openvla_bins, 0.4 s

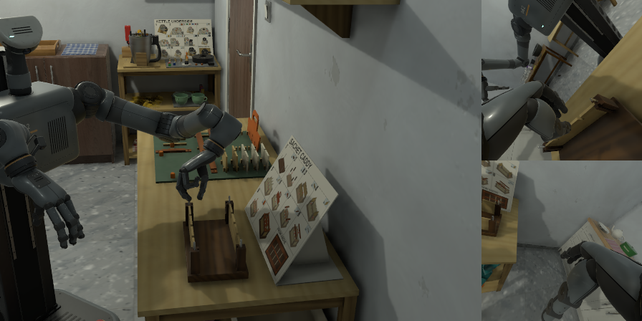R -399 146 1152, -2 91 40, 87 22 -44, 96, tips 17 -13 122, 29 106 123, 6 107 125, -18 107 121. L -137 102 1560, 4 100 6, 97 -5 24, 16, tips 17 -30 124, 25 -63 125, 6 -63 124, -13 -40 67. Base. Camera 879, 2 -91 -40

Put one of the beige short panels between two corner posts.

128 128 128 128 128 128 255 128 128 128 128 128 128 128 128 128 128 128 128 137 95 177 137 46 100 44 128 128 128 128 128 128 128 128 128 128 128 128 128 128 128
